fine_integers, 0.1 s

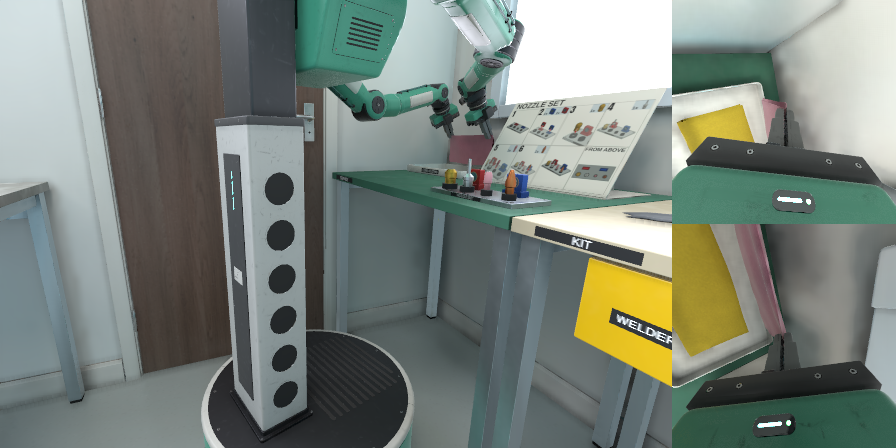R 851 27 958, 53 -13 -84, 80 -23 55, 3. L 906 236 962, 63 5 -78, 67 -53 51, 3. Base. Camera -440 -690 941, 59 77 -24, 79 -61 1
85087,2676,95834,21082,16035,5020,280,90604,23595,96222,23664,13383,8729,264,0,0,0

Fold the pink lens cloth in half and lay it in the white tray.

85182,2469,95773,21080,16011,5036,551,90500,23552,96108,23691,13388,8762,560,13,1,0
